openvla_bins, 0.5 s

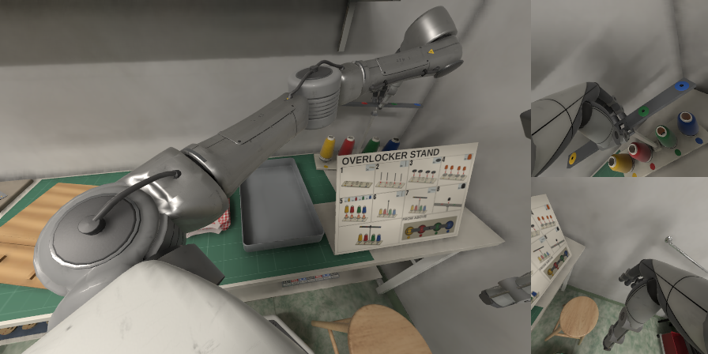R 310 128 191, 0 71 70, 99 7 -8, 104, tips 9 -10 133, 25 112 135, 7 113 135, -11 113 131. L 412 -269 640, 0 72 70, -8 69 -72, 19, tips 15 -31 134, 26 -66 135, 7 -66 136, -11 -47 60. Base. Camera 547, 0 -71 -70

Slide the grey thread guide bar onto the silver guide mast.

128 128 128 128 128 128 255 128 128 128 128 128 128 128 128 128 128 128 128 128 128 130 128 128 128 9 128 128 128 128 128 128 128 128 128 128 128 128 128 128 128
